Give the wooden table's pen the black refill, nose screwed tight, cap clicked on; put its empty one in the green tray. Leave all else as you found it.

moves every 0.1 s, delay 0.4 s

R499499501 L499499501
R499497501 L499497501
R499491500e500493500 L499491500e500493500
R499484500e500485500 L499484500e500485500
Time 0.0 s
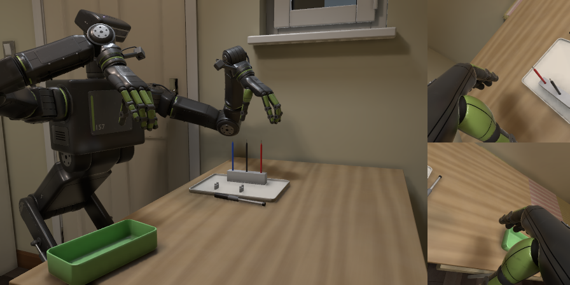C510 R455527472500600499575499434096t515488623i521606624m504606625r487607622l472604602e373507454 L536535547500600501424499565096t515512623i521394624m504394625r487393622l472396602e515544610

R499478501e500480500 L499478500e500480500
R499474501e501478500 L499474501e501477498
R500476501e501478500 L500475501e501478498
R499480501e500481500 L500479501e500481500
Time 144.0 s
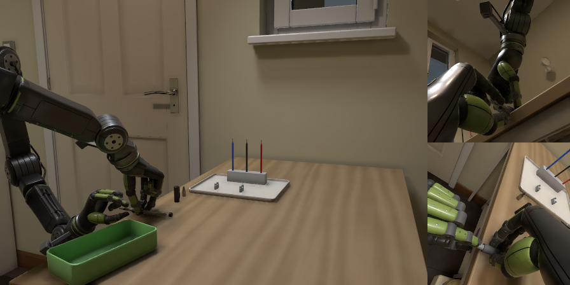C510 R457577465500600500549500587006t512534624i521554625m504555624r489543556l478542551e394498400 L445580469594500466501600501000t515465624i516444626m506457575r490460566l479461560e354569530

Lt501493497i502509497m500500497r500500497l501500498
hold
Li501509497m500500497r500500497l501500497
Lm500500497r500500497l501500497
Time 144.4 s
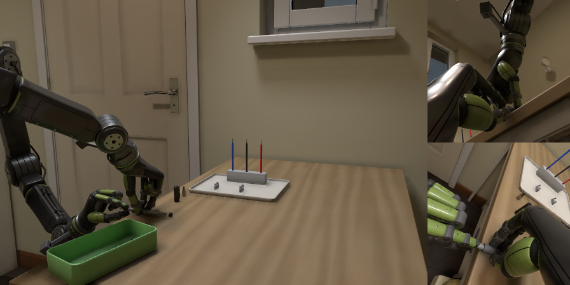C510 R457577465500600500549500587006t512534624i521554625m504555624r489543556l478542551e394498400 L445580469594500466501600501000t515463625i516446626m506457575r490460566l479461560e354569530

Lm500500497r500500497
Lm500500497r500500497l500500498
L498500501
L495500502m500500497r500499498l500499498
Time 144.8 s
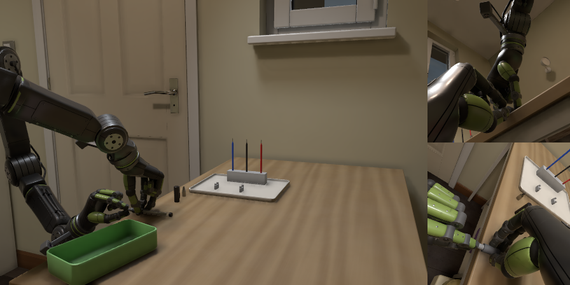C510 R457577465500600500549500587006t512534624i521554625m504555624r489543556l478542551e394498400 L445580469594500466501600501000t515462624i517447626m506457572r490460563l479461557e354569530

L492500503
L489500504
L485500506m500499498r499499499l500499499e490499510
L481500507e487499512
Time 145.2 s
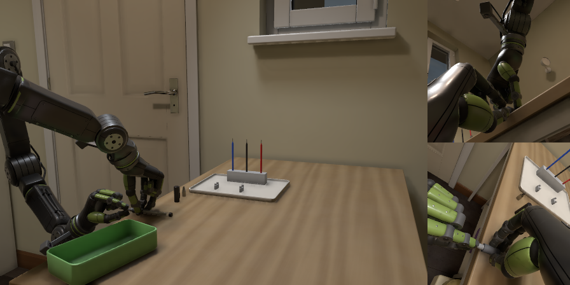C510 R457577465500600500549500587006t512534624i521554625m504555624r489543556l478542551e394498400 L445580469594500466501600500000t515462624i516447626m506457568r490460560l479461555e353569530

L482500506e487499509
L486500505
L492500503
L497500501
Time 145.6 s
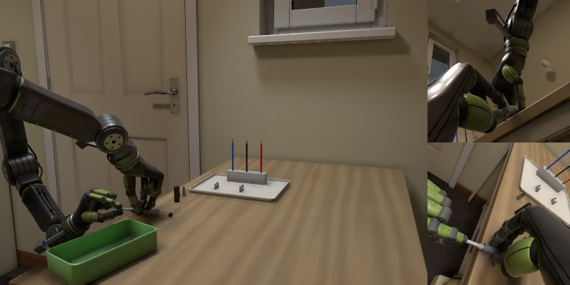C510 R457577465500600500549500587006t512534624i522554625m504555624r489543556l478542551e394498400 L440580471594500466500600501000t515462624i516447626m506456566r490459558l479460553e350569533

hold
hold
hold
L497500501
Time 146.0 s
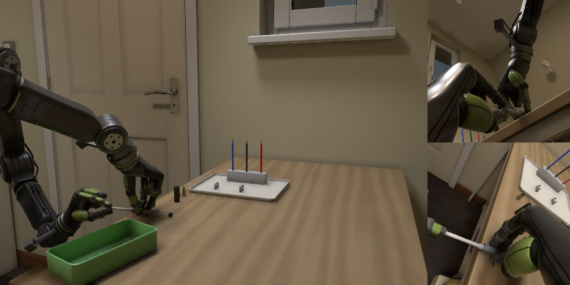C510 R457577465500600500549500587006t512534624i522554625m504555624r489543556l478542551e394498400 L433580473594500466500600501000t515462624i516447626m506456564r490458558l479459553e345568537

L491500503
L484500506
L479500508
L476500509
L477500508
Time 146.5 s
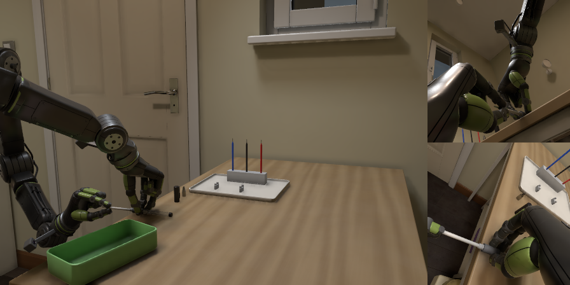C510 R457577465500600500549500587006t512534624i522554625m504555624r489543556l478542551e394498400 L432580474594500466500600500000t515462624i516447626m506456564r490458558l479459553e343568537

L483500506
L489500504
L495500502
hold
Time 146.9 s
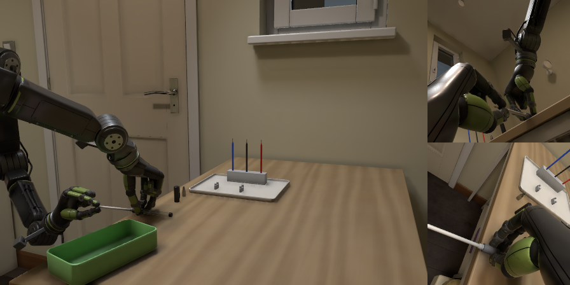C510 R457577465500600500549500587006t512534624i522554625m504555624r489543556l478542551e394498400 L424580477594500466500600501000t515462624i516447626m506456564r490458558l479459553e337567541

hold
hold
hold
R498507498500500501500t506527489i499488495m502490495
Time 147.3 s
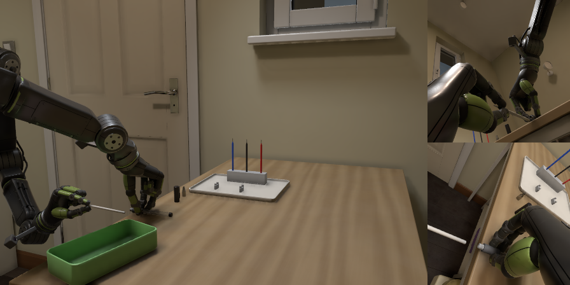C510 R457577465500600500549500587006t512534624i522554625m504555624r489543556l478542551e394498400 L418581479594500466500600500000t515462624i516447626m506456564r490458558l479459553e333565543

R498504498t505523492i500490496m502492497
R498501499t505520493i500491496m501493497
R497499499t504518494i499492497
R498499499t503517495i498493498m499493498
Rt503515495
Rm500494497
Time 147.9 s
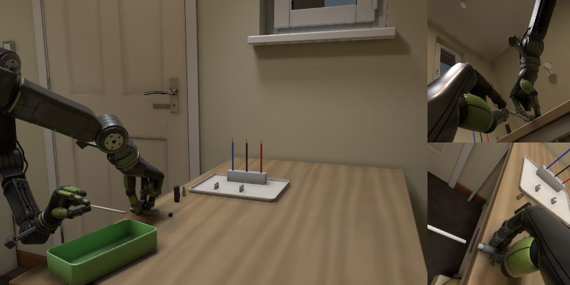C510 R457577465500600500549500587006t513534624i523554625m507556624r489543556l478542551e394497400 L418581479594500466500600500000t515462624i516447626m506456564r490458558l479459553e333565543

Rt503513496
Rt502510497i499494497m500495497
Rt500504499i500498499m499498500
Rt500499500i500501500m499501501
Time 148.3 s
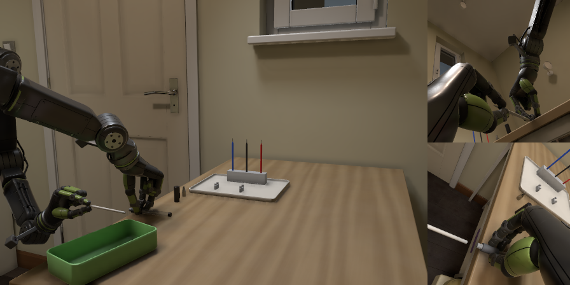C510 R456577465500600500549500587006t513534624i523555626m506557625r489543556l478542551e394497400 L418581479594500466500600500000t515462624i516447626m506456564r490458558l479459553e333565543

Rt500497500i500504501m500503501
Rt500496500i500505500m500505500
Rt501491499i500513499m500511499r500498504l501498504
Rt501494500r500499504l501499503
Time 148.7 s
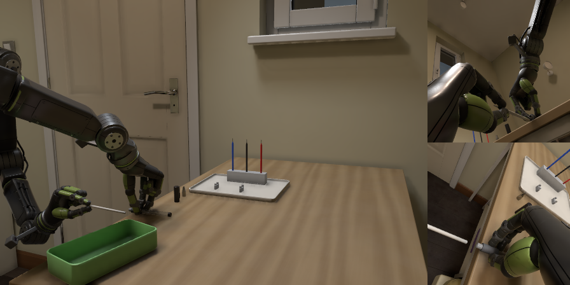C510 R457577465499600500549500587007t514534624i523555625m506557625r489543556l478542551e394497400 L418581479594500466500600500000t515462624i516447626m506456564r490458558l479459553e333565543

Rt501497500i500507500m500505500r500498507l501498506
Ri500501500
Rr500500504l500500503 Lt502492498i501507498r500499499l500499500
Rr500500502l500500502
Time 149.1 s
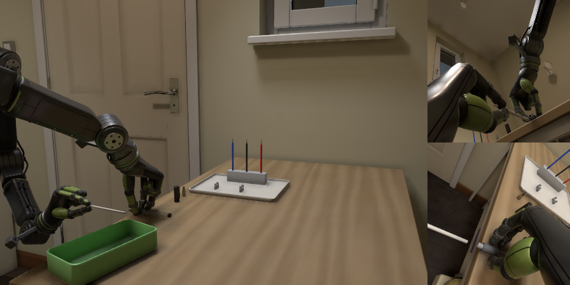C510 R456577465499600500549500587023t514527624i523564625m506565625r490542558l478540553e394497400 L418581479594500466500600500000t515462624i516447626m506456564r490458558l479459553e333565543

Rr500500502
hold
R499498500r500500502l501500501
R499493500l501500501
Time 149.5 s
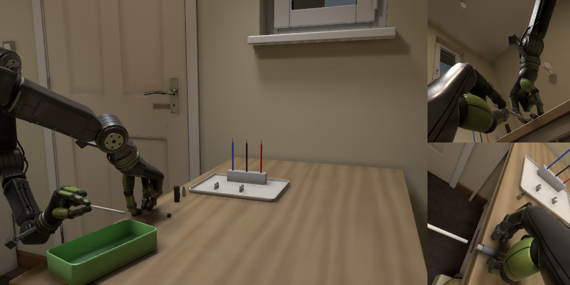C510 R457577465499600500549500587027t514526624i523568625m506568625r490541563l478539557e394497400 L418581479594500466500600500000t515462624i516447626m506456564r490458558l478459552e333565543

R499486499
R499474497
R498467496
R498477497 Le493501493
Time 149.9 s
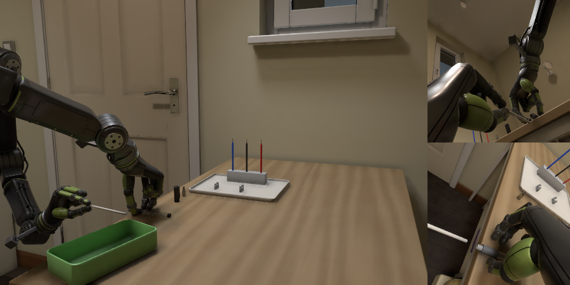C510 R457577465499600500549500587027t515526624i523568625m506568625r490541565l478539559e394497400 L418581479594500466500600500000t516462624i516447626m506456564r490457557l478459552e333565543

Le485501485
Le482500481
Le482500479
L499499500500499500500e484499479
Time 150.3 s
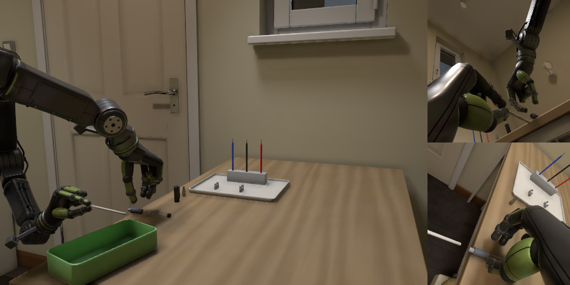C510 R456566464500600500549500587027t515526624i523568625m506568625r490541566l479539559e394488397 L418581479594500466500600500000t516462624i516447626m506456564r490457557l478459552e332566542

R495490486501503499500 L499495500e487498486
R490478466502506498500 L499489501500500500500e491498496
R486472450503508498500 L501478501500501502500
R483472445504508498500 L505466500501502504500
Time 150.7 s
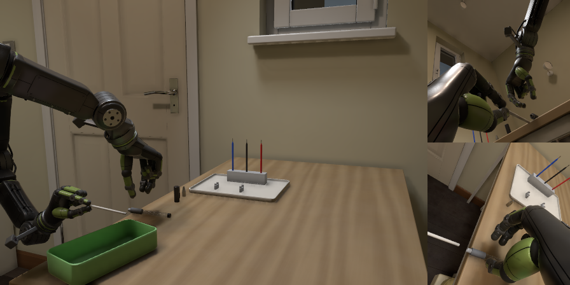C510 R456565464499600500549500587027t515526624i523568625m506568625r490541566l479539559e394488397 L418581479594500466501600500000t516462624i516447626m506456564r490457557l478459552e326566536

R483475443504509498500 L514460502503504510500
R483479442504510499500 L523459504505507518500
R482482441504510499500 L527459504505509522500
R482487440503510498500 L528461500505510523500
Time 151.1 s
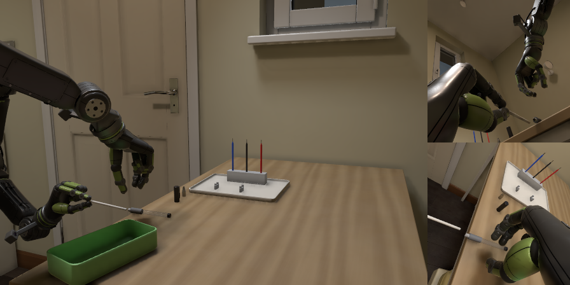C510 R453558451502600502556497583027t515526624i523568625m506568625r490541566l479539559e388480384 L419576479594501466499600500000t516462624i516447626m506456564r490458557l478459552e321564534

R482490440503510498500 L529464493505510523500
R482491440504510498500 L529468484505510523500
R482491439504510498500 L528473474505510523500e556517477
R482492441504510498500 L528477466505510523500e575512481
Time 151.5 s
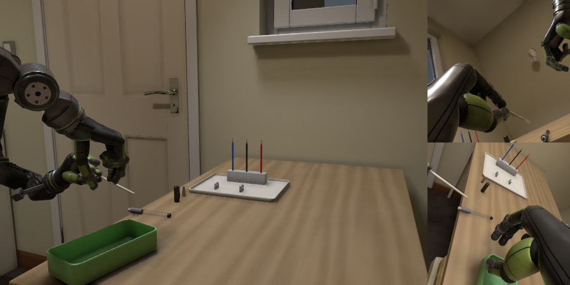C510 R445549425506599508567490574027t515526624i523568625m506568625r490541566l479539559e372472363 L428559479587525458476597508000t516462624i516447626m506456564r490457557l478458552e318562541

R484492448503509499500 L529479462505510523500e590502487
R487493457502507499500 L528481459505510523500e598489492
R491495469502505499500 L528482459505510523500e598476490
R494497481501503500500 L528483459506510523500e590464486
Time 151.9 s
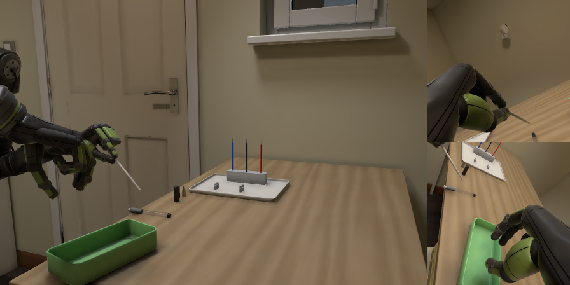C510 R437545399512598513577483561027t515526624i523568625m506568625r490541566l479539559e351474347 L439547471565556449447582522000t516462624i516447626m506456564r490457557l478458552e335567536

R497497491500502500500 L525485456506510523500e578457480
R498498498 L519488453506511522500t500493498i501509497e567451477
L510493450505511521500e555451477
L503499449505509521500e543452476
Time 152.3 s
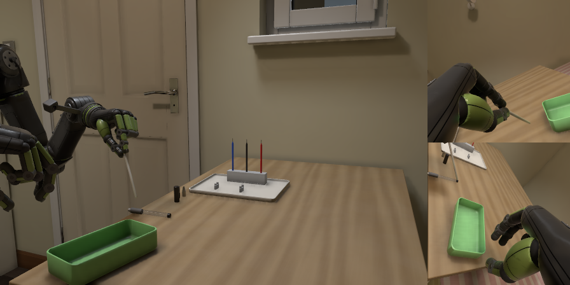C510 R432542379516598516583478551027t515526624i523568625m506568625r490541566l479539559e335479341 L451540453534578448427557537000t516462624i516447626m506456564r490457557l478458552e375564531

L497504453504508518500e530459473
R499498501 L494505458503507515500e516470468
L494506468502505512500
L495504479501503508500
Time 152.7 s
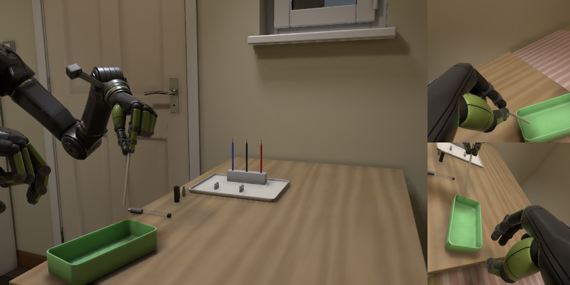C510 R431542376516597516584478550027t515526624i523568625m506568625r490541566l479539559e333479340 L458537431494589454419522554000t515462624i516447626m506456564r490457557l478458552e409538518

L497502490
L499499497500500501500
hold
hold
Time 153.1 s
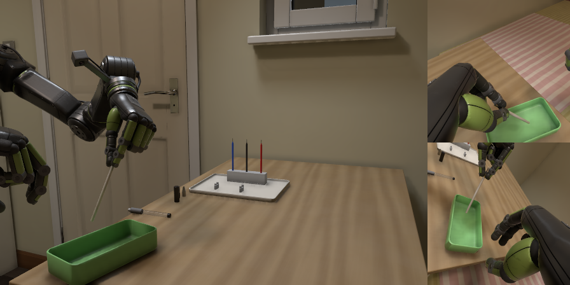C510 R431542376516597516584478550027t515526624i523568625m506568625r490541566l479539559e333479340 L456539415472587460421503562000t515462624i516447626m506456564r490457557l478458552e413530508

hold
hold
L499499502
R500499502 L498498503
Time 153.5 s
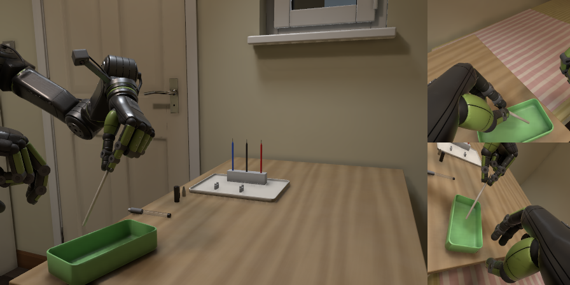C510 R431542376516597516584478550027t515526624i523568625m506568625r490541566l479539559e333479340 L455540413469587461422500562000t515462624i516447626m506456564r490457557l478458552e413528505

hold
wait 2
L498504498
L496510496
L495515495500499500500t502493497i501507497
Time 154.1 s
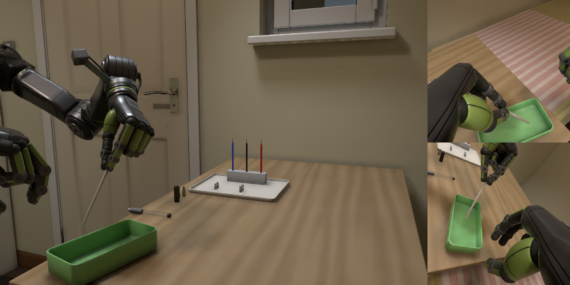C510 R431542376516597516584478550027t515526624i523568625m506568625r490541566l479539559e333479340 L455539413469587461422500562000t515462624i516447626m506456564r490457557l478458552e413529506

L496517494
L495518493
L495519493500499499500
L496519495500498499500
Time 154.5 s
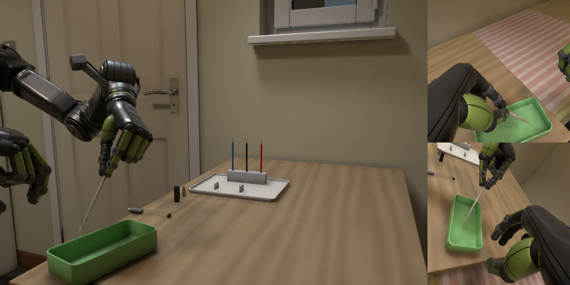C510 R431542376516597516584478550027t515526624i523568625m506568625r490541566l479539559e333479340 L454543412469587461422500562000t515462624i516447626m506456564r490457557l478458552e413530505

L498519498501498499500
R499498502 L503516505504499497500
L506513511506500495500
L508513513507500494500
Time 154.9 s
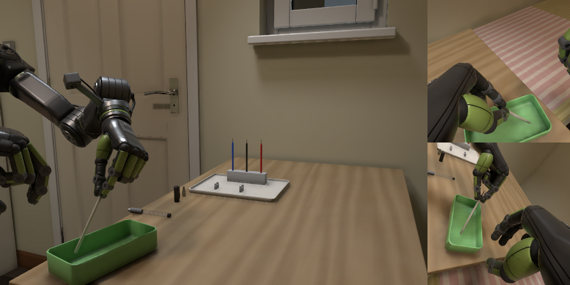C510 R431542376516597516584478550027t515526624i523568625m506568625r490541566l479539559e333479340 L453551408470587461421500561000t516462624i516447625m506456564r490457557l478458552e410533504

L507514512508500494500
L506516510508500494500
L505516508508500494500t500495499i501506498
L504516507508500494500
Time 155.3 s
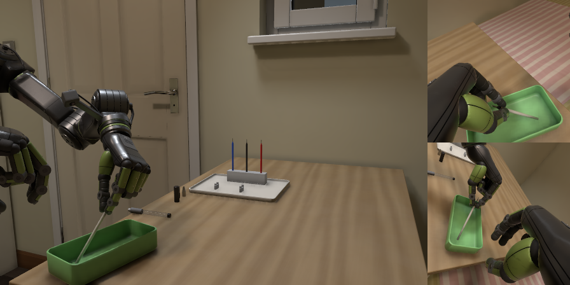C510 R431542377516597516584478550027t515526624i523568625m506568625r490541566l479539559e333479340 L455559411475591466420501560000t516462624i516447625m506456564r490457557l478458552e409535504

L503515505508500494500t499499501i500500501m500501510r500502509l501502507
L502515504507500495500t499498501
L501514503506500495500t499497501i500501500
L500512503505500496500t500499499i500503499
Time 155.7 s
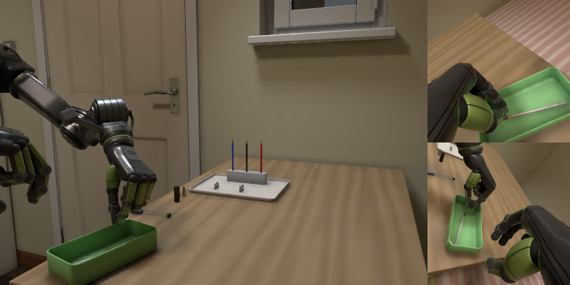C510 R431542377516597516584478550027t515526624i523568625m506568625r490541566l479539559e333479340 L458567415483596478420500560000t516460623i517449625m506456564r490457557l478458552e409535505

L499509502503500497500t500494498i501508498m500500499r500500499l500500499
L499505502t500495498i501507498m500500497r500500497l500500497
Li501506498
Lm500500497r500500497l500500498
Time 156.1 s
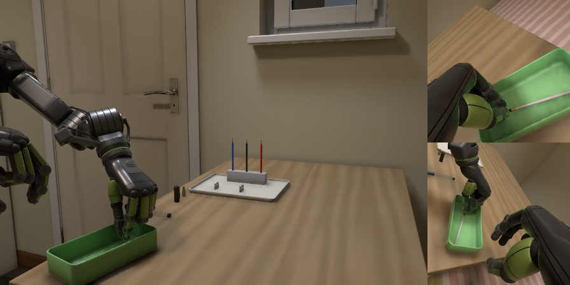C510 R431542377516597516584478550027t515526624i523568625m506568625r490541566l479539559e333479340 L459574417491599488420500560000t515460625i516447626m506457574r490460566l479461559e408536504

L500498501500500500500i501504499m500500497r500499498l500499498
Lt500496499i500501500m500500499l501500500
Lm500500501r500500501l501500501
Lt501494498i501504499m500500501
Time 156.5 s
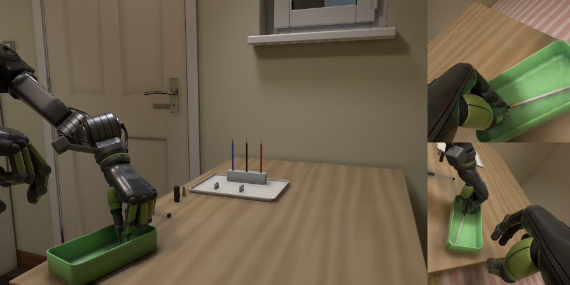C510 R431542377516597516584478550027t515526624i523568625m506568625r490541566l479539559e333479340 L459576417493599490420500560000t515461625i517450625m506457571r490460563l479461556e408536504

Lt501496498i501502499m500500501l500500501
Lt501501499i500496500m500500502r500500502l500500501
Lt500507500i498490501m500500503r500500502l500500502
Lt500508500i499490500m500500503r500500502
Li499493500r500500502
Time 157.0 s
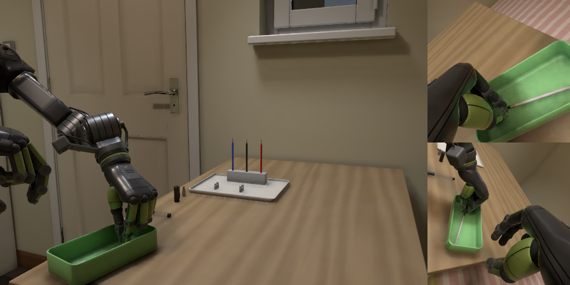C510 R431542377516597516584478550027t515526624i523568625m506568625r490541566l479539559e333479340 L459576417493599490420500560000t515460624i517449626m506457570r490459563l479460557e408536504

Ll500501501
hold
hold
hold
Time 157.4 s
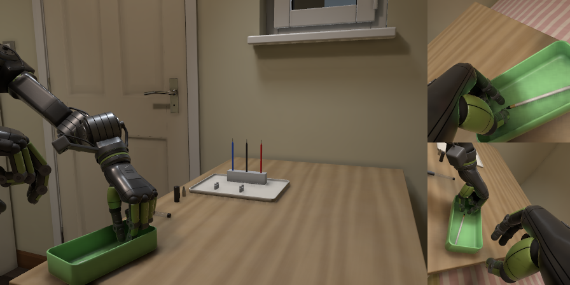C510 R431542377516597516584478550027t515526624i523568625m506568625r490541566l479539559e333479340 L459576417493599490420500560004t515467624i516439626m506457574r490459565l479460559e408536504

Rm500501500 L499492501t500500501
L499483501
L499470501t500499500
L500460502t500501500i499498500e512483499
L502454506501499500500
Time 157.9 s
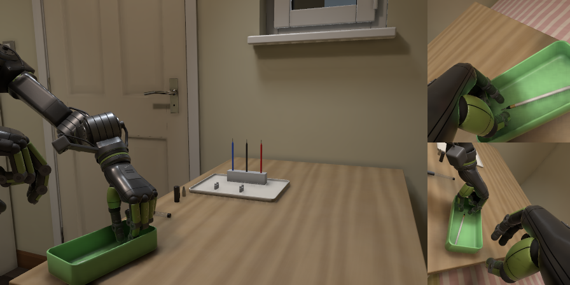C510 R431542377516597516584478550027t515526624i523568625m506568625r490541566l479539559e333479340 L459576417493599490420500560006t515468624i516438626m506457574r490459566l479461560e408536504

L504454513501497499500t500501500
L511462526501493499500
R500499502 L517472539501490499500
R501499507499499500500 L521479546501489498500
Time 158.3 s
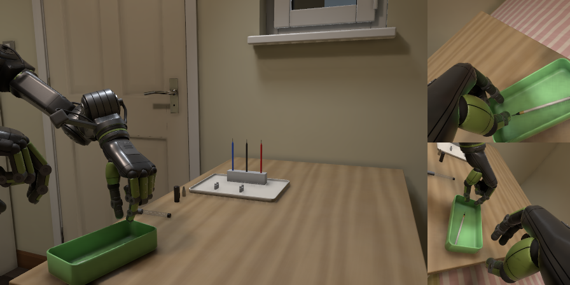C510 R431542377516597516584478550027t515526624i523568625m506569625r490541566l479539559e333479340 L460562417493599490420500560006t515468624i515438626m507457574r490459566l479461560e411532504

R503500514499497500500 L522482549501489498500
R506502525499495501500 L522484548501488498500
R509503535498493501500 L522484548502488498500
R512504543497490501500 L523484549502488498500e505490526
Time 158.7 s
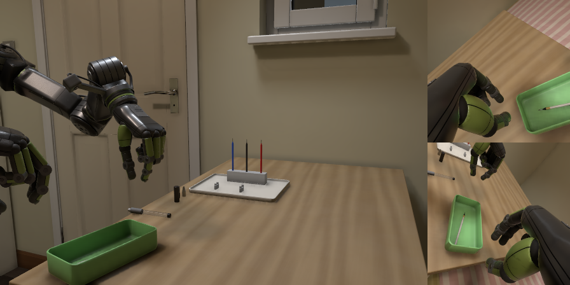C510 R431542377516598516584478550027t515526624i523568625m506569625r490541566l479539559e333479340 L466547430496600491414502550007t515469624i515437626m507457574r490459566l479461560e415527509

R513505548496489501500 L522484549501488498500
R513505549496489501500 L523485548501487498500
R513505549497490502500 L524488548502487498500
R513505549497490502500 L526490547502487497500
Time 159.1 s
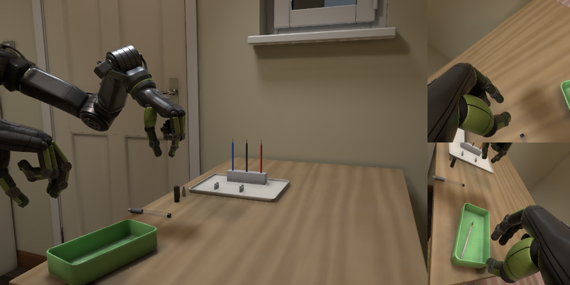C510 R435543389513598514579481558027t515526624i523568625m506569625r490541566l479539559e341477343 L476540451501600493406504534007t515469624i515437626m507457574r490459566l479461560e417525521

R513505550497489501500 L528493547501487497500
R513506550497489501500 L529496546501487497500
R512508549497490501500 L530499545502487497500
R511510548497490501500 L531501543502486497500
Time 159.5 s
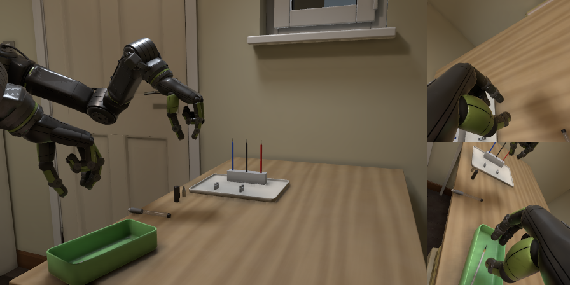C510 R441546410508599511569487571027t515526624i523568625m506569625r490541566l479539559e358475351 L487534472506600495401506515007t515469624i515437626m507457574r490459566l479461560e419521532

R511512547497490501500 L532503542502486497500
R510514547497490501500 L532504542502486497500e504488501
R509515547497490501500e525520539 L532503542502487497500
R509516546497490501500e522524541 L528503538501489497500
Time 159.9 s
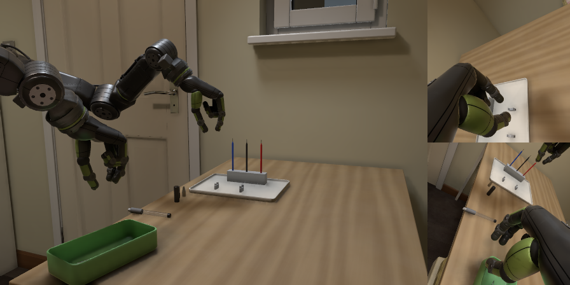C510 R447550432504600507557492582027t515526624i523568625m506569625r490541566l479539559e374475364 L501533492510599499401510495007t515469624i515437626m507457574r490459566l479461560e419519538

R508517543498491500500 L523504533501492498500
R505520532499494500500 L518505530501495499500
R503522519499496500500 L513505528501498499500
R500519508 L508504521
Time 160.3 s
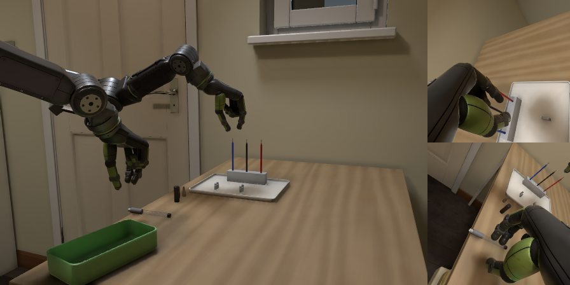C510 R452557452501600502543498590027t515526624i523568625m506569625r490541566l479539559e387482381 L516535511514599503404514476007t515469624i515437626m507457574r490459566l479461560e420514539

R499513501 L505502514
R499506498 L502500507
hold
hold
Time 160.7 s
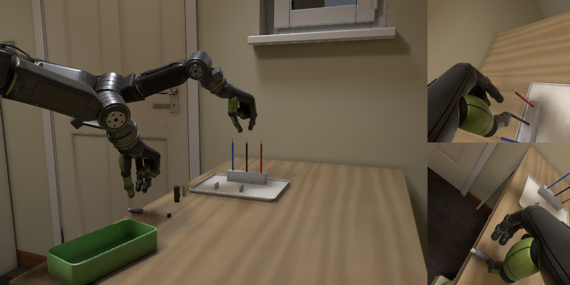C510 R455567465499600500535500594028t515526624i523568625m506569625r490541566l479539559e394493397 L524538526514599505406515470007t515469624i515437626m507457574r490459566l479461560e422510538

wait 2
R498499499 L498498498
R498499498 L497498498
L497498498
hold
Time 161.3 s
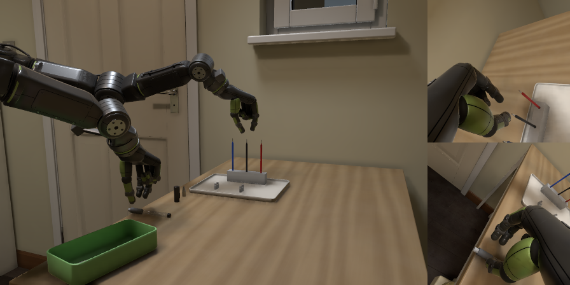C510 R455569465500600500535500594028t515526624i523568625m506569625r490541566l479539559e394494397 L525539528515599505406516470007t515469624i515437626m507457574r490459566l479461560e422509538

hold
R500502499500502500500m500499500 L499503500
R501506498500504500500 L498508500
R501508498500505500500 L498511500
R500509498500505500500 L499512501
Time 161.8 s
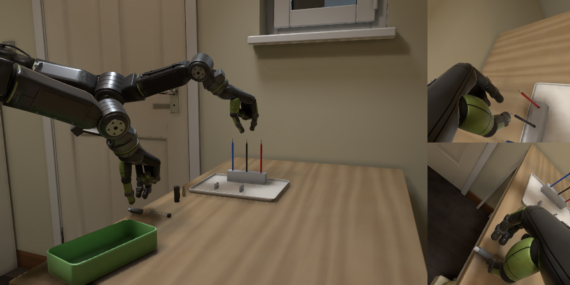C510 R454569465500600500535500594028t515526624i523568625m506569625r490541566l479539559e393494397 L525539528515599505406516470007t515469624i515437626m507457574r490459566l479461560e422509538

R499509499 L498512501
R499508500 L498511500
R499506499500500499500 L498510500
R499505499 L498510499
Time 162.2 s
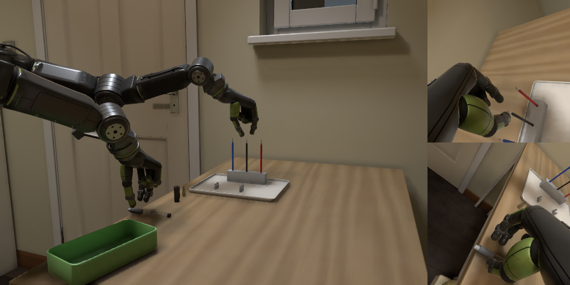C510 R455572464500600500540500592027t515526624i523568625m506568625r490541566l479539559e394495397 L525542528515599505406516470007t515469624i515437626m507457574r490459566l479461560e421511538

L498508499
L499507499
hold
L498500499
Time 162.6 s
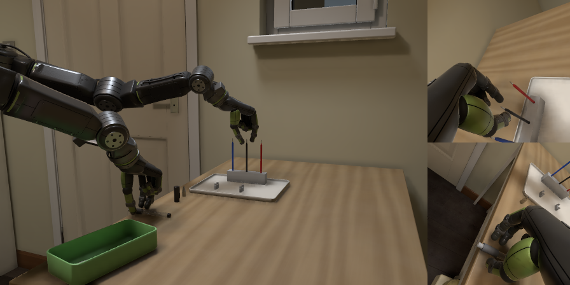C510 R456576464500600500542500591027t515526624i523568625m506568625r490541566l479539559e394497398 L525548528515599505406516470007t515469624i515437626m507457574r490459566l479461560e421513538

R498499500
hold
hold
hold
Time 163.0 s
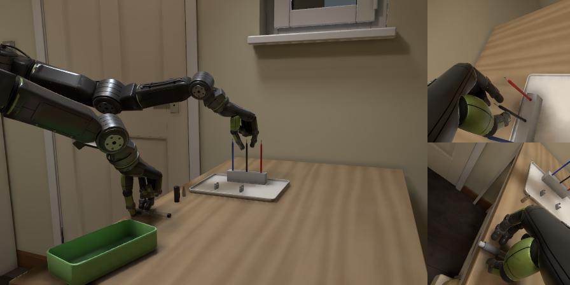C510 R456577464500600500542500591027t515526624i523568625m506568625r490541566l479539559e393498398 L525551528515599505406516470007t515469624i515437626m507457574r490459566l479461560e420515538

Rt500505500i500496500m500495500 Lt500495500i501505500
hold
Rt500505500i500496500m500495500 Lt500495500i501505500
Rt500504500i500496500m500495500 Lt500495500i500505500
Rt500504500i500496500m500495500 Lt500496500i500505500
Rt500504500i500496500m500495500 Lt500496500i501506500
